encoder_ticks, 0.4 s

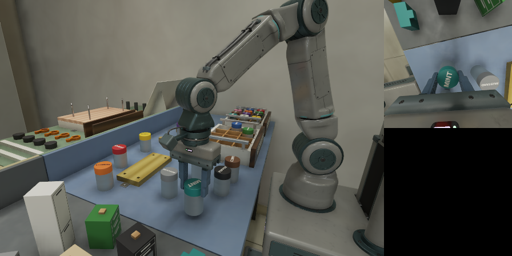R joints -10 12 39 118 -9 53 -28, 344 284 80, 0 0 -100, 99 -15 0, 48. Torso joints 366. Base. Camera 181 673 363, 38 -87 -30, -91 -41 2
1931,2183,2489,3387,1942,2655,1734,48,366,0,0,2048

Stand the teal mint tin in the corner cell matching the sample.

1947,2121,2467,3355,1998,2732,1835,38,366,0,0,2048
